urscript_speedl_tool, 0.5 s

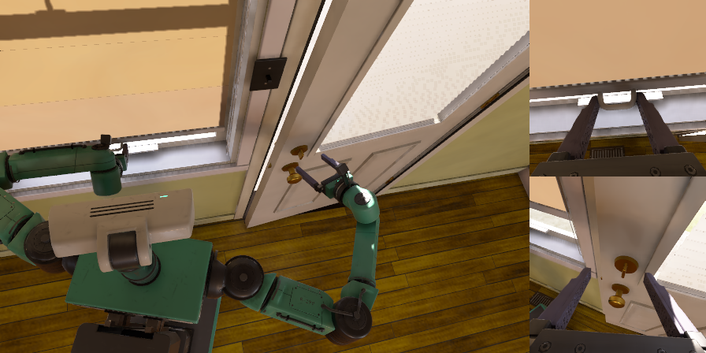R 298 1047 456, -42 56 71, 86 0 51, 80. L -287 1126 503, -15 70 70, 98 0 21, 54. Camera 2117, 14 92 36, 99 -15 0

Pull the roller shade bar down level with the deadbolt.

speedl(in_tool([0.008, 0.005, 0.014, 0.00, 0.00, 0.00]), a=5) # right
rq_move(128) # right
speedl(in_tool([-0.008, 0.000, 0.008, -0.01, 0.01, 0.00]), a=5) # left
rq_move(0) # left
